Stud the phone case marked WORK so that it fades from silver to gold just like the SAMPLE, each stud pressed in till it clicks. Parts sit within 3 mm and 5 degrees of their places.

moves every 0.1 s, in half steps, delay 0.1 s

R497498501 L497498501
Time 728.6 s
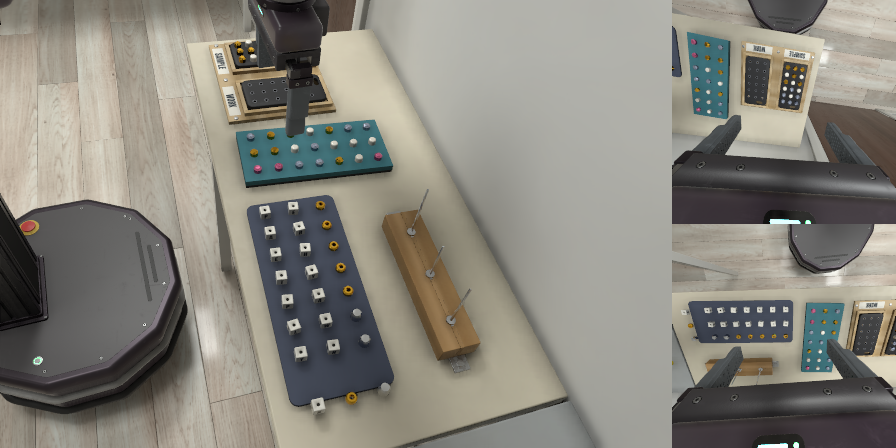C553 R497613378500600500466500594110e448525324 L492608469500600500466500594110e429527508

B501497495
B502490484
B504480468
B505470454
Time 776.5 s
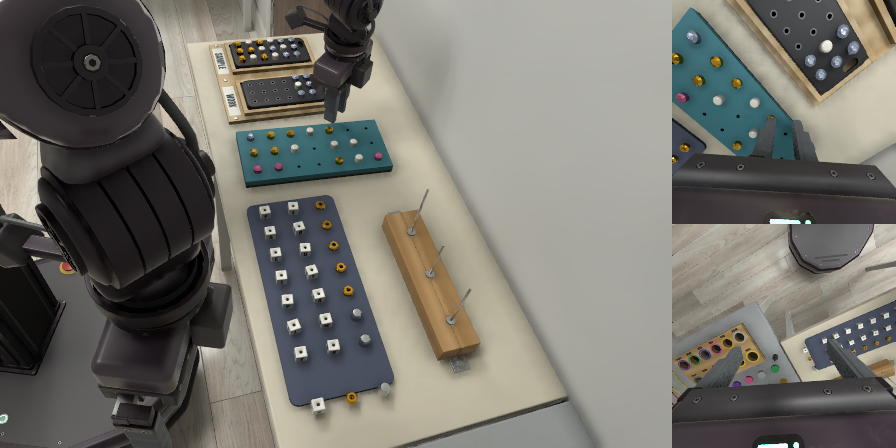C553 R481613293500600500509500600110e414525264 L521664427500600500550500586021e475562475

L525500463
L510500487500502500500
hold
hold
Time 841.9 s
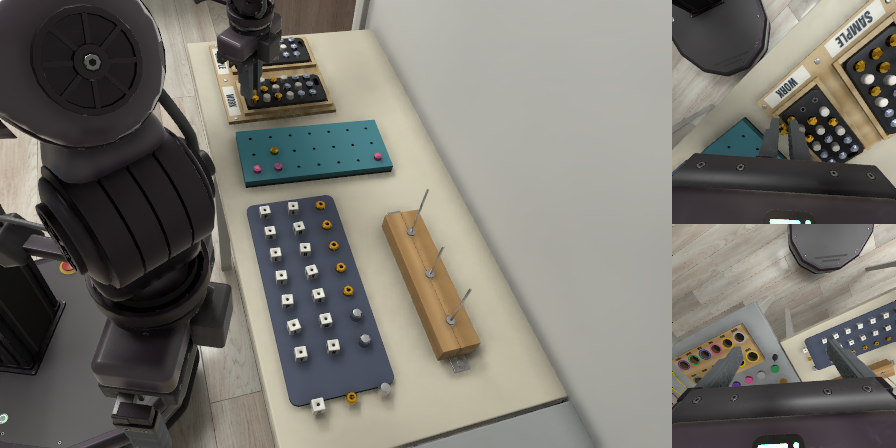C553 R481613293500600500509500600110e414525264 L482662438500600499549501587011e454565498

L495502535
hold
hold
hold
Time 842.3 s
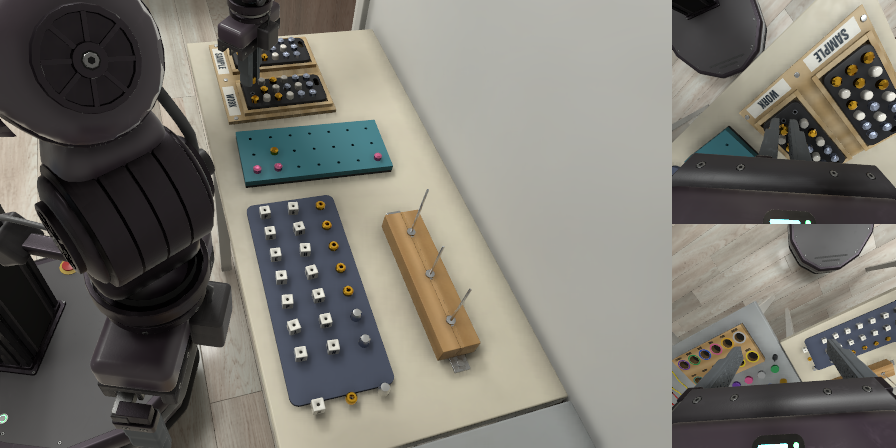C553 R481613293500600500509500600110e414525264 L482663444500600499548501588011e447566503

hold
hold
hold
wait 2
L498516499
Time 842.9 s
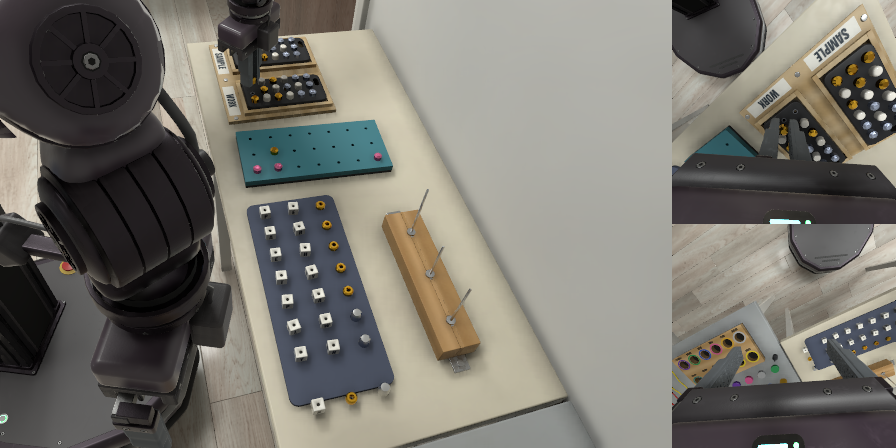C553 R481613293500600500509500600110e414525264 L482663444500600499548501588011e447566503

L498532499
L497526501
L499514502
L498508499
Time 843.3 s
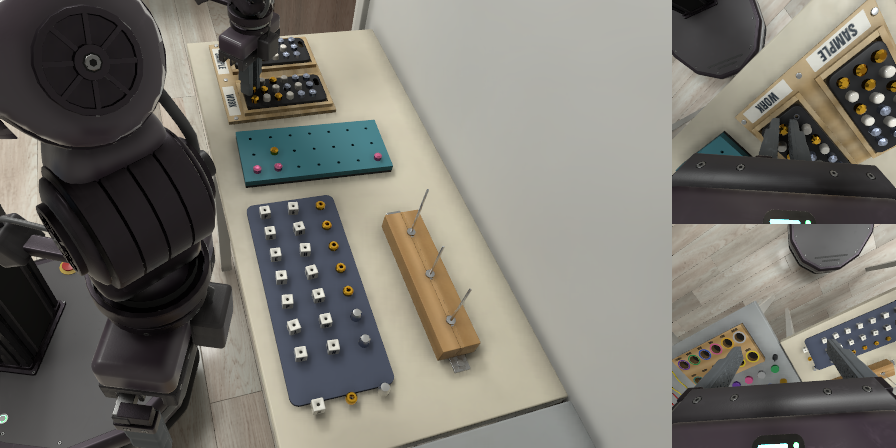C553 R481613293500600500509500600110e414525264 L482668444500600500548501588011e448567502

L498506499
hold
hold
hold
L498502499500500500510
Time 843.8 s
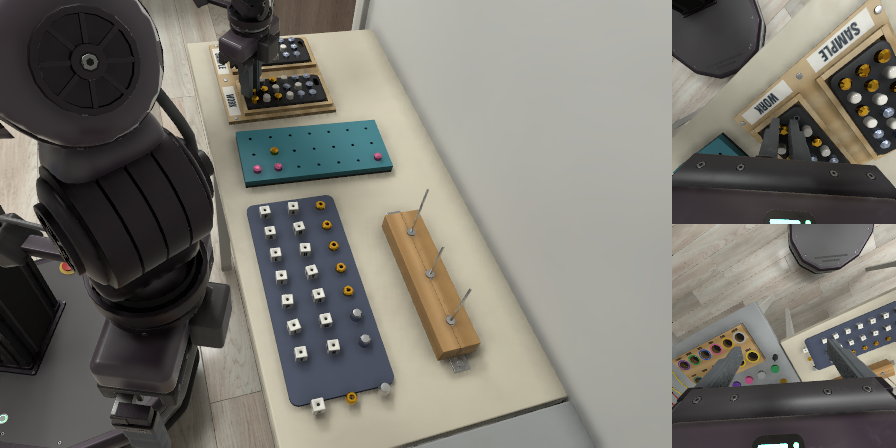C553 R481613293500600500509500600110e414525264 L482669444500600500548500588011e448568502

hold
hold
hold
hold
hold
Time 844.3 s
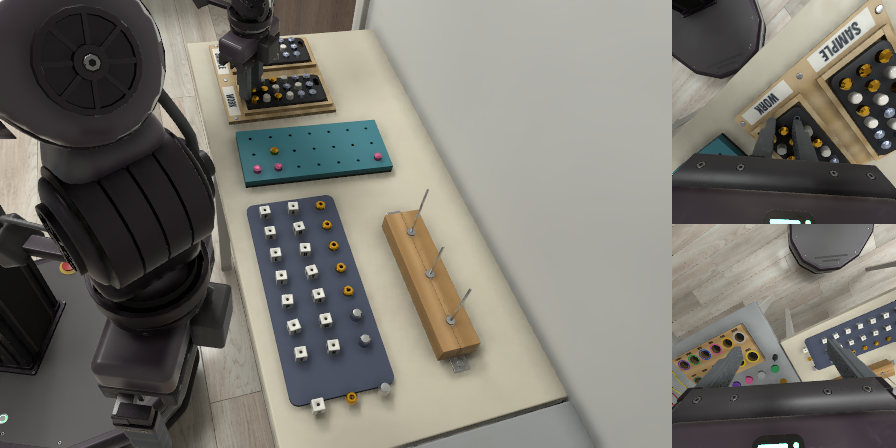C553 R481613293500600500509500600110e414525264 L482669444500600500548500588021e449568502

L497490501
L497474501
L505470482e517486489
L514482454500502500500e552488466
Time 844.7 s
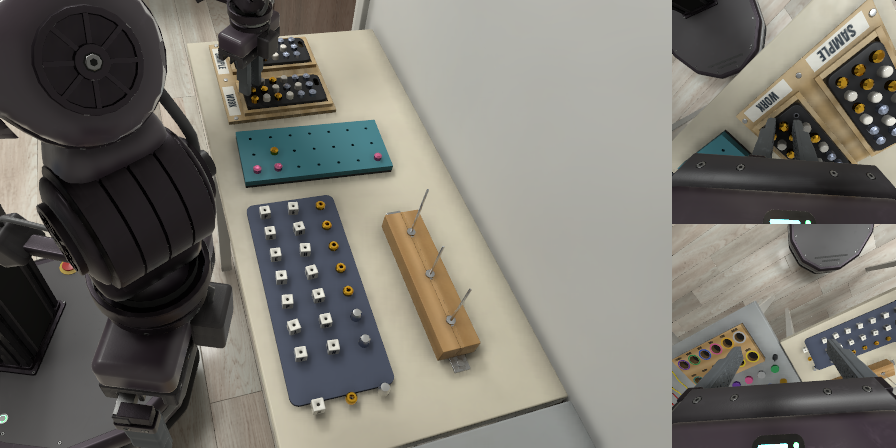C553 R481613293500600500509500600110e414525264 L482666444500600499548500588021e448567502

L523492430e572496448
L531496415500502500500e580498432
L528498410500504500500
L528500410
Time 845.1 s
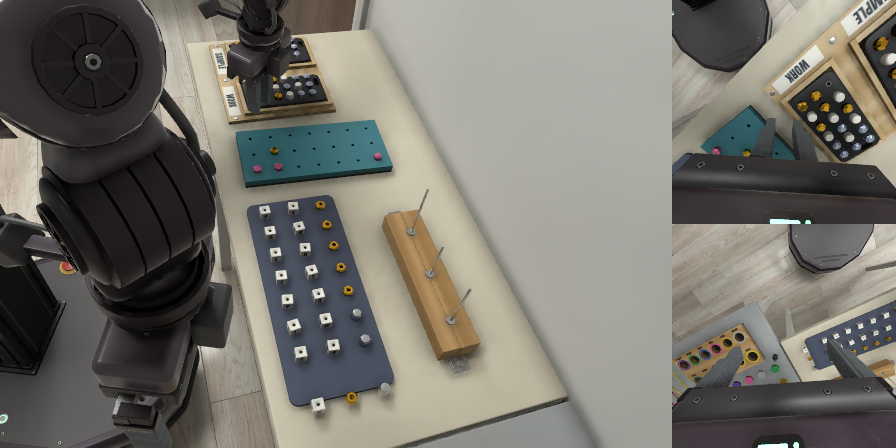C553 R481613293500600500509500600110e414525264 L488664428500600500550500587021e461565492

L525502420500502500500
L519502434500504500500
L512502458
L505500482
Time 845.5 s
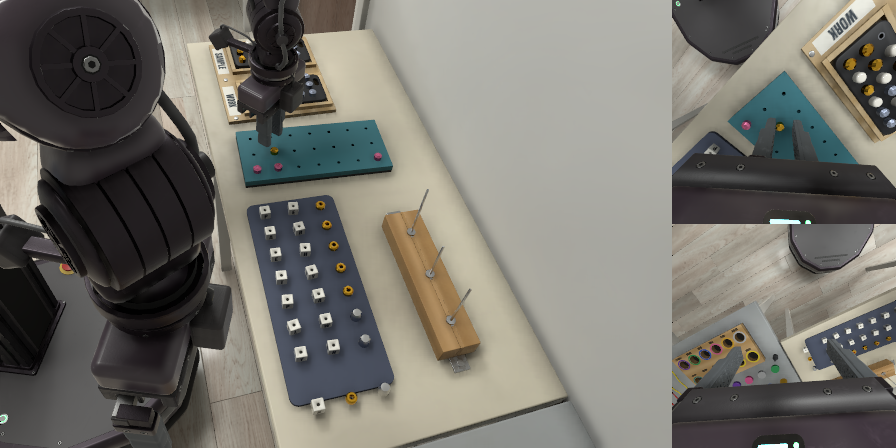C553 R481613293500600500509500600110e414525264 L493665411499600500552500585021e473567477

hold
L499500504
hold
L499508502
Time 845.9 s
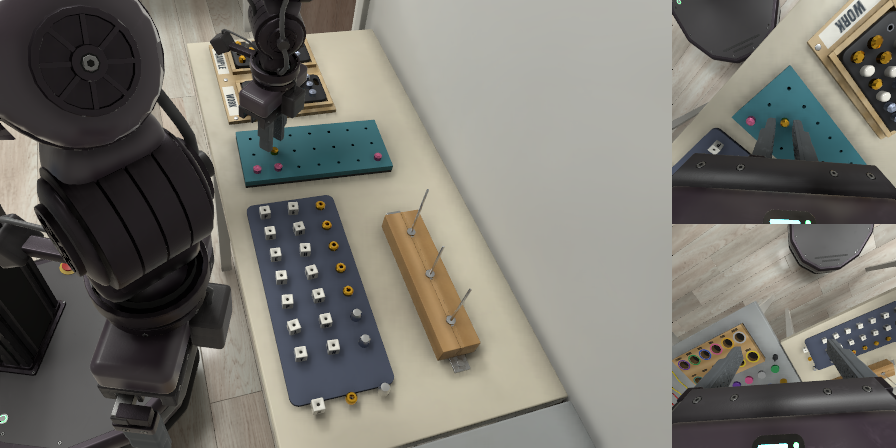C553 R481613293500600500509500600110e414525264 L494665410500600500552500585021e475567475

L499524502
L499530504
L497522503
L497510501
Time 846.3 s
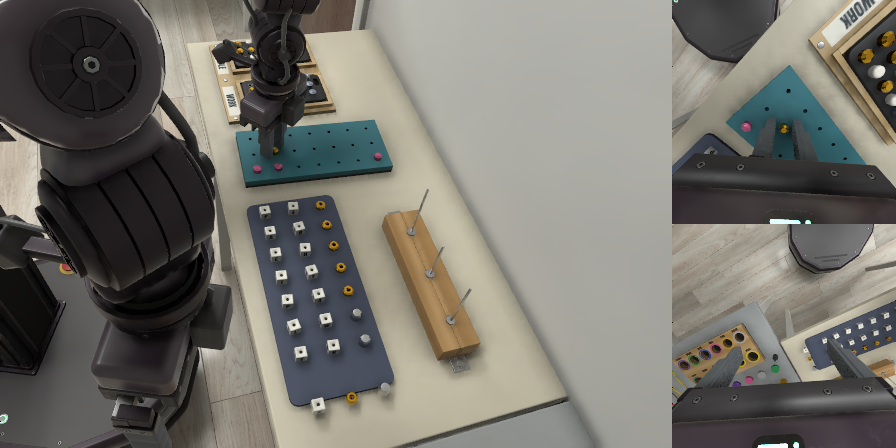C553 R481613293500600500509500600110e414525264 L494670410500600500552500586021e475569474

hold
hold
L497502501500500500479
hold
hold
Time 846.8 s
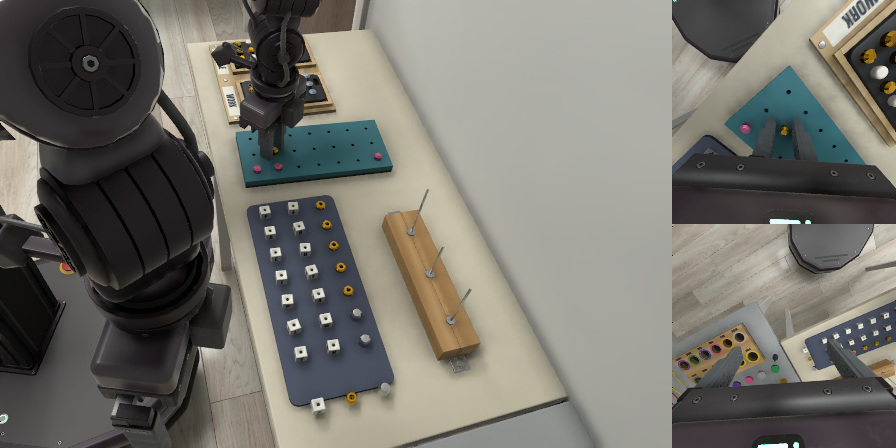C553 R481613293500600500509500600110e414525264 L494670410500600500552500585021e475570474

hold
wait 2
L499498502
L499484502e502484501
Re506498502 L495466507
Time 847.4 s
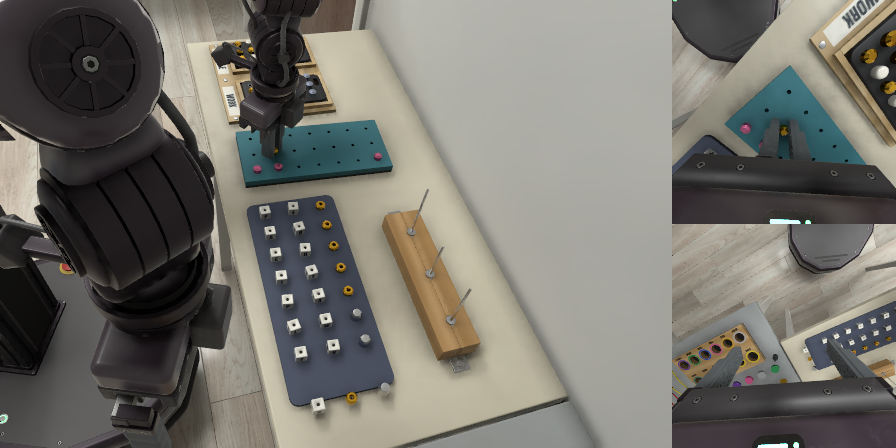C553 R481613293500600500509500600110e414525264 L494670410500600500552500585011e475570474

L484458537
L475462570500498500500
L466480594500496500500
L464492604498496499500
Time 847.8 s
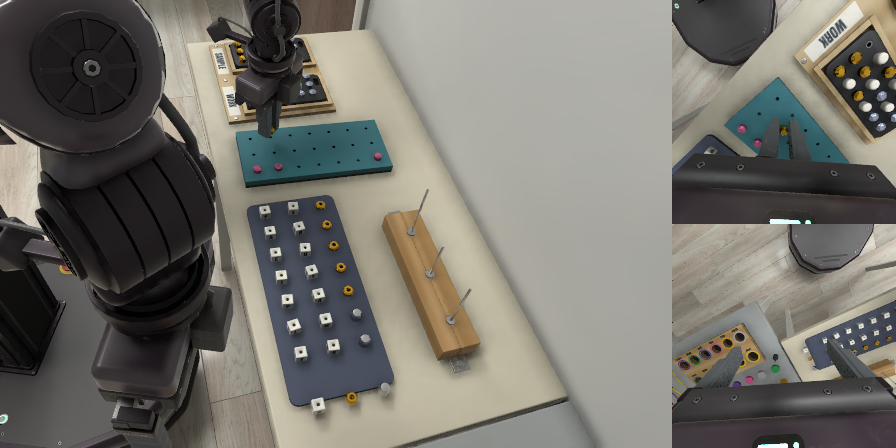C553 R481613293500600500509500600110e414525264 L491663418500600500551500586011e470564482

L463500606500496500500
L465502600
L469504585502498501500
L475504565500496500500
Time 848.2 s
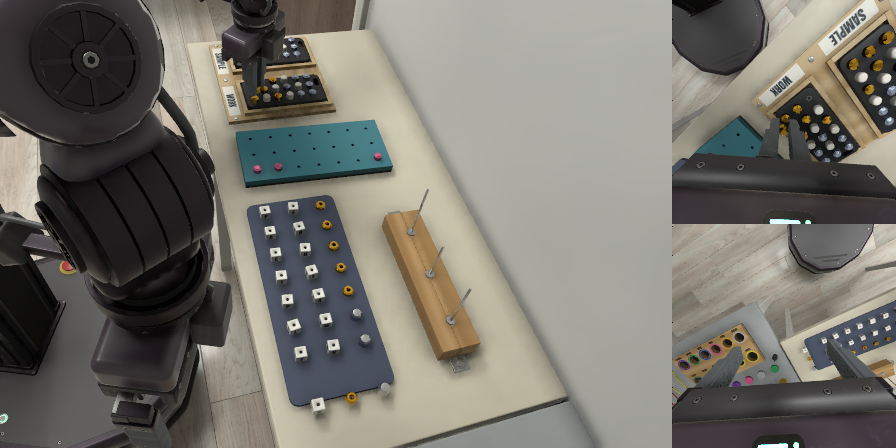C553 R481613293500600500509500600110e414525264 L484662440500600500549500587011e451565500

L486502535500498500500
L496500511
hold
hold
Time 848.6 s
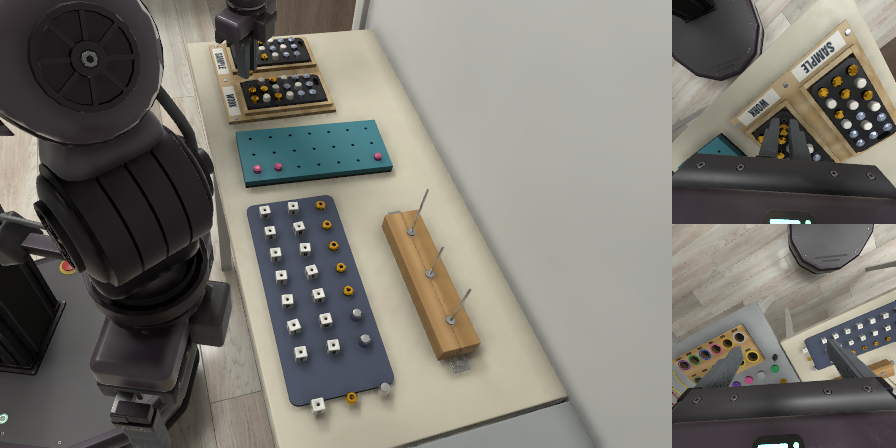C553 R481613293500600500509500600110e414525264 L480663449500600500548500588011e442566506

hold
hold
L497516501
L497530501
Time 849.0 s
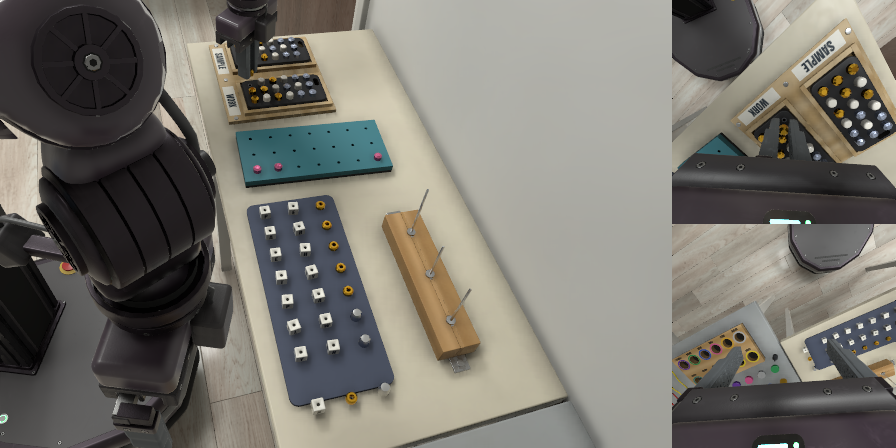C553 R481613293500600500509500600110e414525264 L480663449500600500548500588011e442566506

L497526501
L498514499
L498508499
L498506499
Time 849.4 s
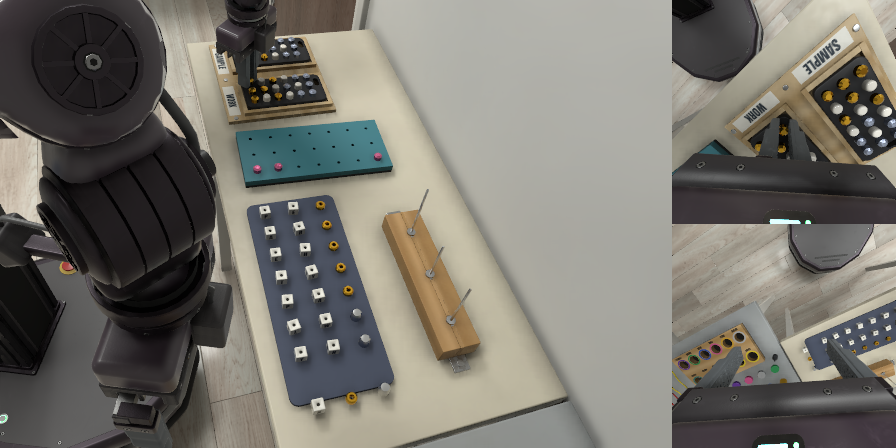C553 R481613293500600500509500600110e414525264 L480668449500600500548500588011e443567505

L498504499
hold
hold
L498502499500500500510
L498502499500500500507
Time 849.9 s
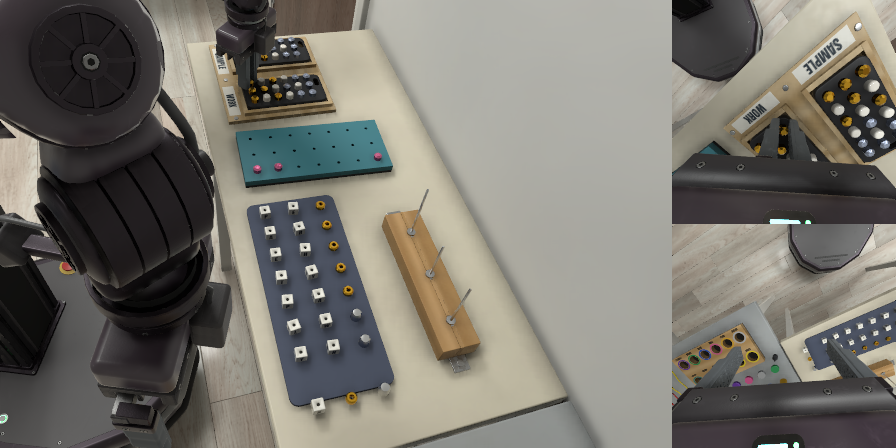C553 R481613293500600500509500600110e414525264 L480669449500600500548500588011e443568505

hold
hold
hold
hold
L497490501
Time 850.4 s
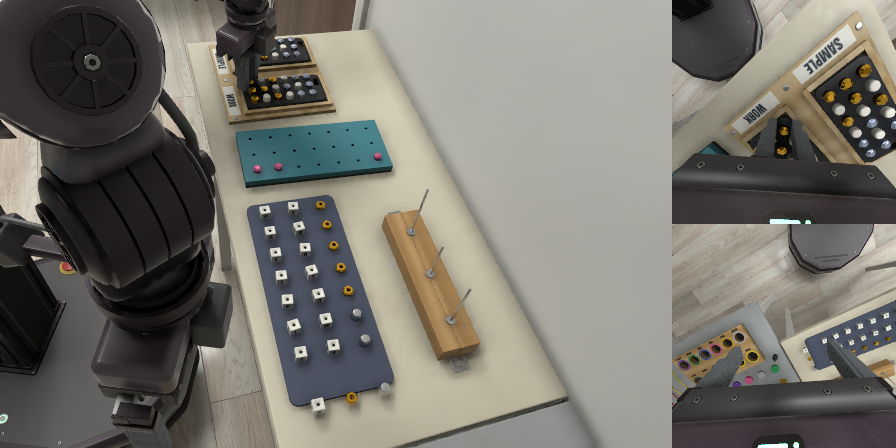C553 R481613293500600500509500600110e414525264 L480669449500600500548500588018e444568505

L497476501
L501474498500500500482
L502486494
L502494494
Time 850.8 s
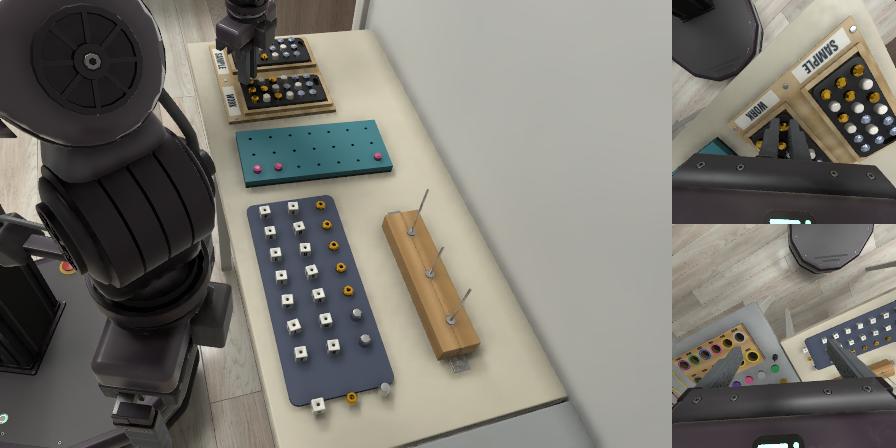C553 R481613293500600500509500600110e414525264 L480666449500600500548500588011e443567505

L501498498
L500502500
L498508499
L497508501
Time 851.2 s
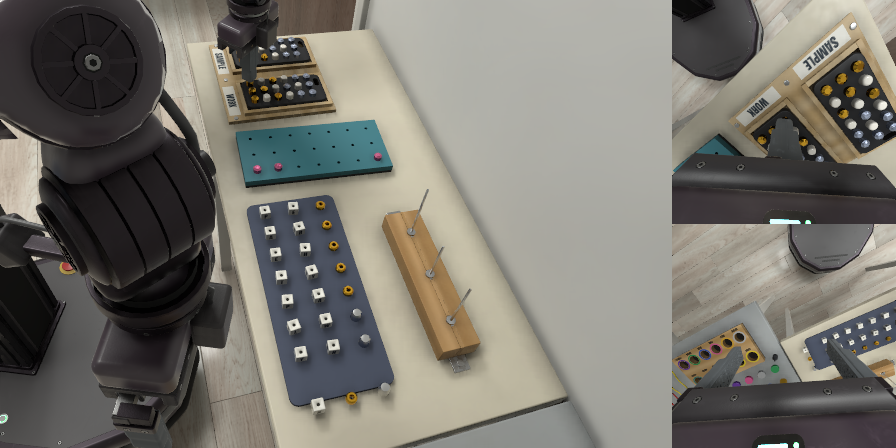C553 R481613293500600500509500600110e414525264 L481665449500600500548500588000e443567505

L497504501
hold
hold
L497516501
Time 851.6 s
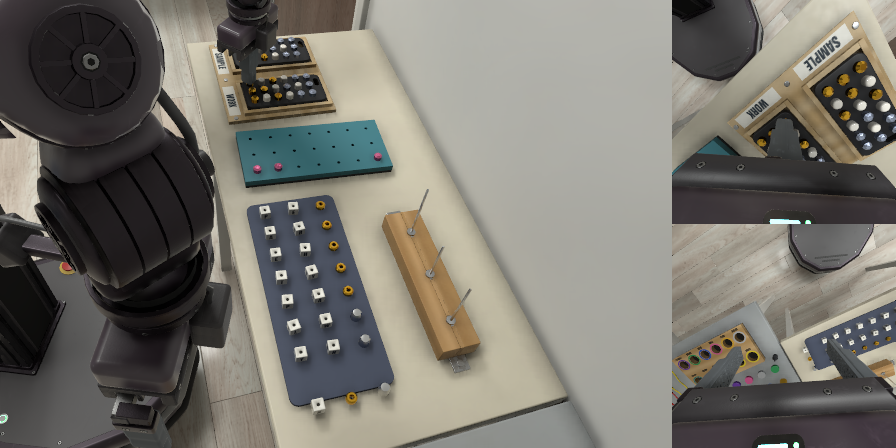C553 R481613293500600500509500600110e414525264 L481666448500600500548500588000e444567505

L497528501e513502494
L497530501
hold
hold
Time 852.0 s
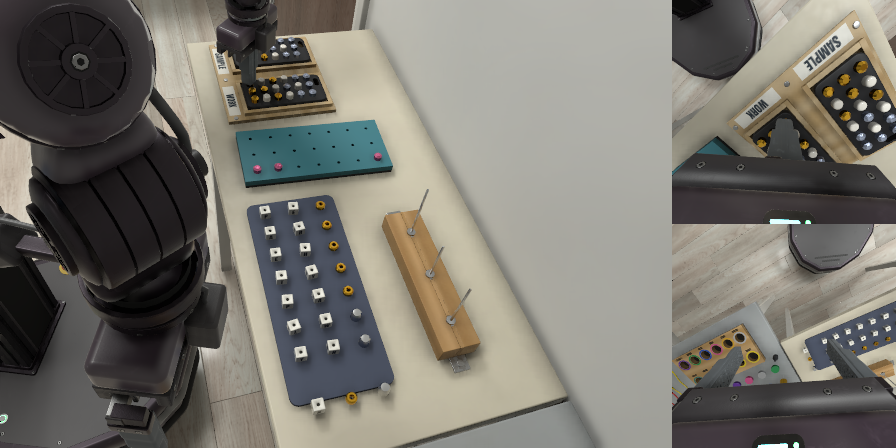C553 R480612293500600500509500600110e414525264 L481666448501600500548499588000e444566504

hold
L497510501
L499492497
L504488480
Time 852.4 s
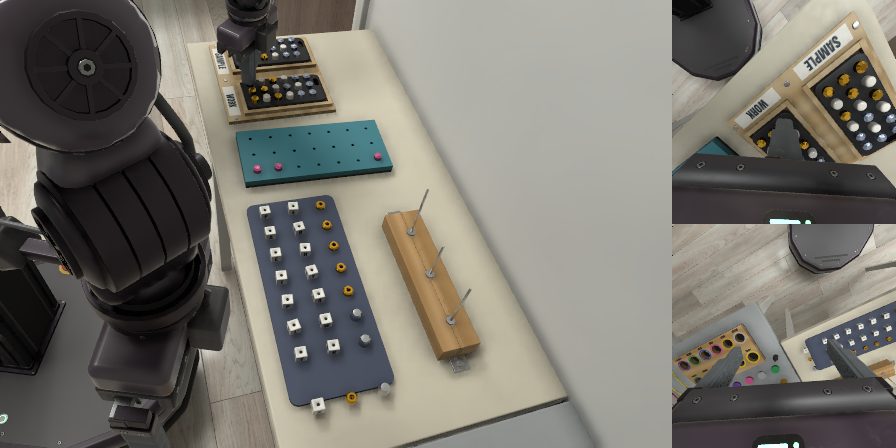C553 R480613293500600500509500600110e415525265 L481666448500600501548499588000e445567504

L506492464
L503500471
L500508489
L498520499
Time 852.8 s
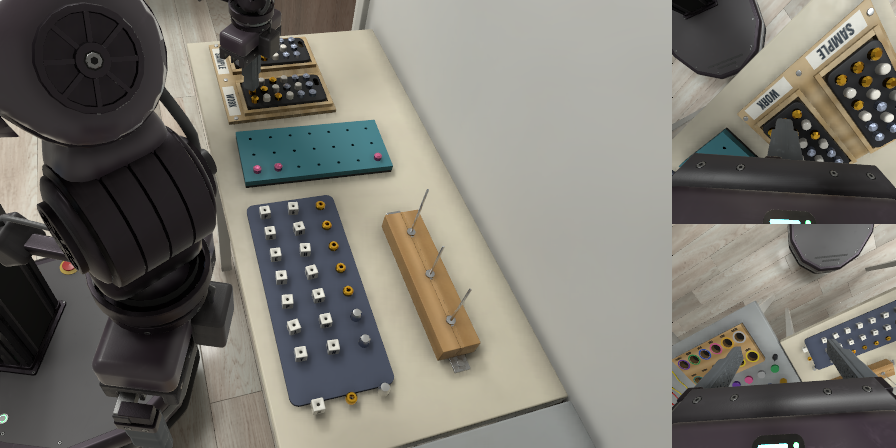C553 R481613293500600500509500600110e414525264 L482666443500600500548500588000e449567502

L499528504
L499528504
L499530504
hold
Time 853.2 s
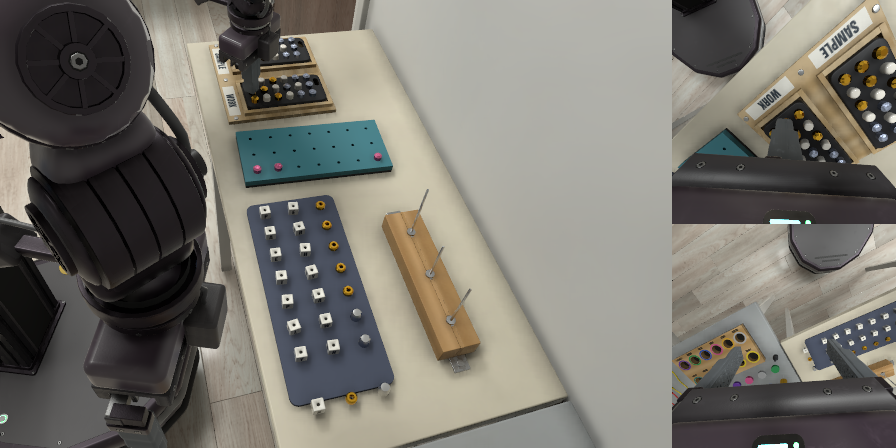C553 R480612293500600500509500600110e414525264 L482666443501600500548499588000e450567501

hold
L497510503
L498492499
Re500502500 L503488482e515490489
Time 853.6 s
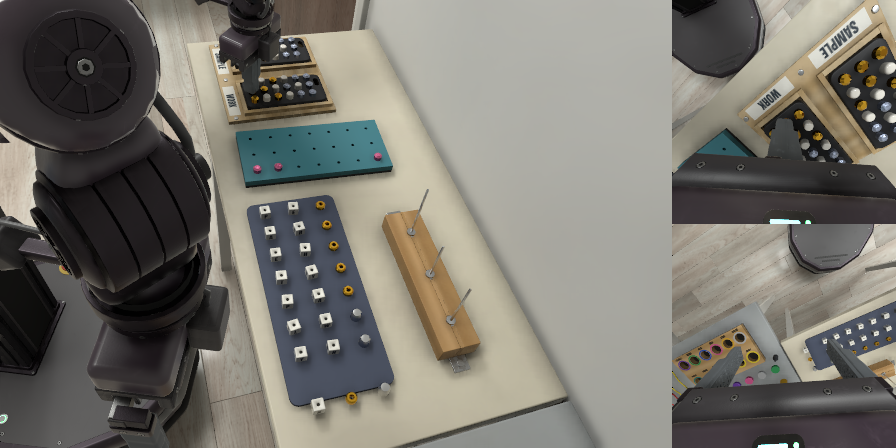C553 R481613293500600500509500600110e415525265 L482666443500600501548500588000e450567501

L505492465e532492478
L504500474e529498481
L500508489
L500520500
